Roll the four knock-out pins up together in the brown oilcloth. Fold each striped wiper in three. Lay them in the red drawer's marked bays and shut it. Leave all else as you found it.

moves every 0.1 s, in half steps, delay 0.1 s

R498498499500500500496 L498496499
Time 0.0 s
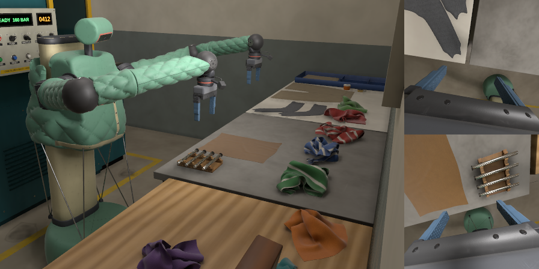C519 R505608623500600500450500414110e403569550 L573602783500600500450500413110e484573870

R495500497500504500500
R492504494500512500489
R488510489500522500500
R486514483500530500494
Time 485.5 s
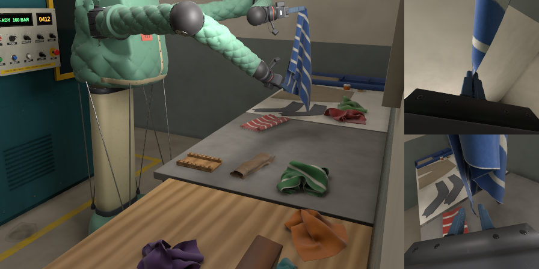C519 R601594707569548553561500421030e484510596 L615502708598483503497500600002e578495830

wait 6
R496496499500500500493
hold
hold
hold
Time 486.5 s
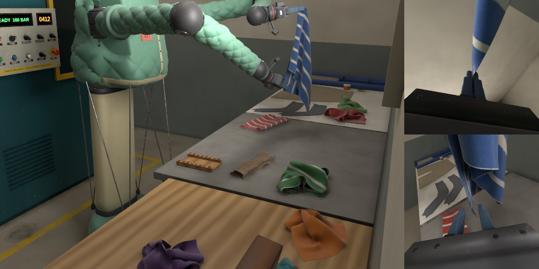C519 R601594707569549553561500421028e484510596 L615502708598483503497500600002e578495830

R498496499500500500492
hold
hold
R496498501500500500494
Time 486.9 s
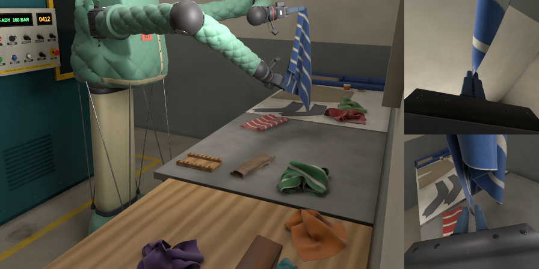C519 R601594707569549553561500421015e484510596 L615502708598483503497500600002e578495830

hold
R498496501500500500492
R498496499
hold
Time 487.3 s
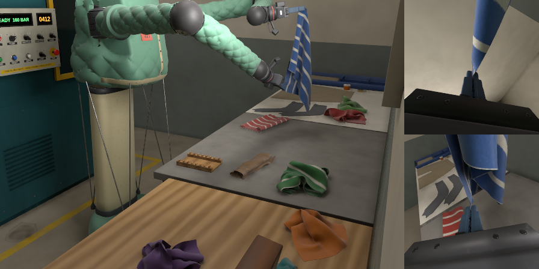C519 R601594708569549553561500421002e484509597 L615502708598483503497500600002e578495830

hold
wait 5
R491494499500502500500e509494508 L495496497498500507500e502498493
R485492498499506502500e507486508 L494498495499500517500
R479486498497508503500e504478507 L493498492498500528500
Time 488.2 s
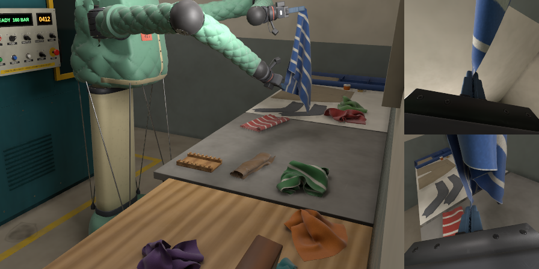C519 R600594707569549553561500420002e484509597 L615502708599485503497500600002e578494830

R474486498495510506500e505470511 L493500490498500534500
R472482496495512506500e506464513 L492500488499500538500
R472486496496514507500e506466513 L493500490499500538500
R472484498497512505500e507466515 L493500490499500538500
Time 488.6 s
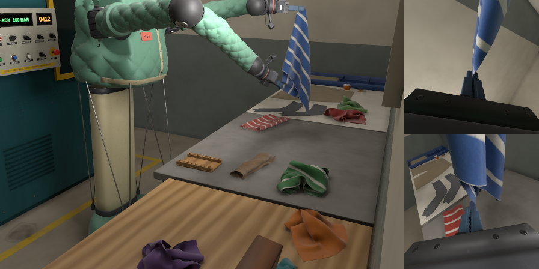C519 R595591707571553546554500416002e483500597 L615502706599511503497500600002e578493829

R470486499497512505500e504468511 L493502490500500540500
R470484497495512506500e504466513 L490502488500500540500
R470484497496514507500e504466513 L490502488499498538500
R472484496496514507500e504468513 L488502487497498539500
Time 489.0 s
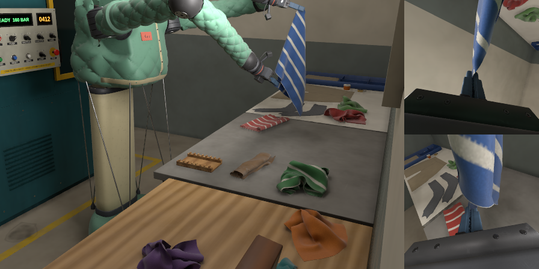C519 R590588706573557538546500411002e482493599 L614503704593538503497500600002e579492826

R470486497498512507500e505470515 L488504487497500539500
R470486497497512505500 L488504487497498537500
R467488495496512507500 L487504485496494535500
R467490494497514509500 L488504483493484531500e507494460
